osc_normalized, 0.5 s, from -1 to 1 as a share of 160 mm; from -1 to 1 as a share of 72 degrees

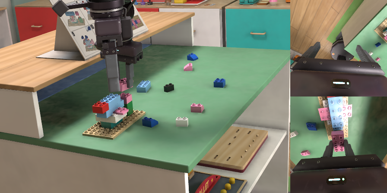R 575 -106 108, 6 -13 -99, 95 -29 9, 31. L 492 283 246, 0 0 -100, 26 -97 1, 110. Base. Camera 241 1167 519, 20 -92 -33, -98 -18 -8

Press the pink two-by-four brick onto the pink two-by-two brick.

[0.013, 0.025, -0.071, -0.001, -0.003, 0.005, 0.98, 0.000, 0.000, 0.000, 0.000, 0.000, 0.000, -1.00, 0.000, 0.000, 0.000]
